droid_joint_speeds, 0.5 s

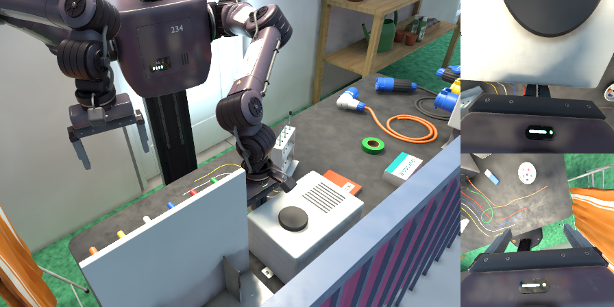R joints 141 32 -128 91 -84 41 137, 509 -222 264, 0 0 -100, 0 -100 0, 110. L joints 103 0 -122 52 -71 27 159, 624 51 61, 5 1 -100, 27 -96 0, 4. Torso joints 663. Base. Camera 1129 -203 705, -73 27 -63, 39 92 -6

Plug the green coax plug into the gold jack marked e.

[0.00, 0.00, 0.00, -0.01, 0.00, 0.00, 0.00, 0.00, 0.00, 0.00, 0.00, -0.01, 0.00, 0.00, 0.00, 0.86, 0.000, 0.000, 0.000, 0.000]
